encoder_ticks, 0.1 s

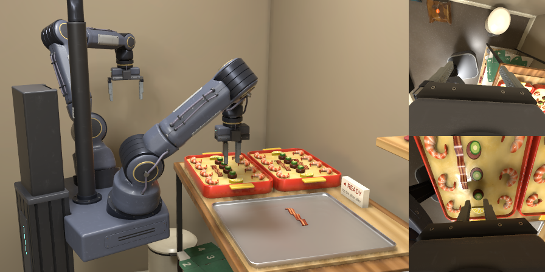R joints 14 41 49 99 -50 72 -16, 452 -98 113, 0 0 -100, 94 -34 0, 29. L joints -10 -7 -31 95 -23 84 54, 310 432 265, 0 0 -100, 96 -27 0, 110. Torso joints 518. Base. Camera -488 -1331 601, 54 80 -25, 83 -56 0
2211,2515,2606,3175,1476,2872,1865,29,1938,1964,1695,3129,1792,3002,2663,110,518,0,0,2048

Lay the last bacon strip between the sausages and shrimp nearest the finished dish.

2336,2465,2632,3202,1483,2863,1764,29,1938,1964,1696,3129,1791,3003,2664,110,517,0,0,2048
